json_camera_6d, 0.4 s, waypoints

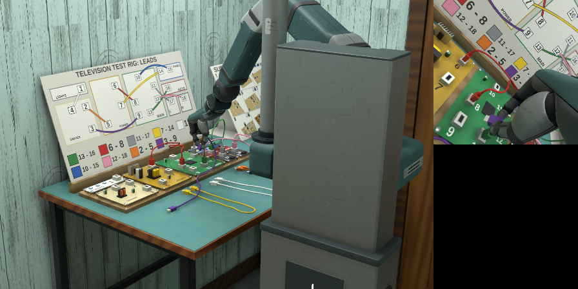R -52 -3 1917, 5 89 45, -70 -30 66, 2, tips 16 34 125, 16 57 126, 7 45 62. Base. Camera 698, 0 -95 -31
{"arm": {"position": [-0.052, -0.003, 1.917], "rotation": [-0.717, 0.345, -0.606, -0.695, -0.295, 0.655], "gripper": 0.002, "thumb": [0.016, 0.034, 0.125], "index": [0.016, 0.057, 0.126], "middle": [0.007, 0.045, 0.062]}, "base": [0.000, 0.000, 0.000]}

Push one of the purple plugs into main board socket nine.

{"arm": {"position": [-0.060, 0.035, 1.929], "rotation": [-0.712, 0.347, -0.611, -0.702, -0.304, 0.644], "gripper": 0.000, "thumb": [0.017, 0.044, 0.122], "index": [0.017, 0.048, 0.123], "middle": [0.007, 0.045, 0.063]}, "base": [0.000, 0.000, 0.001]}
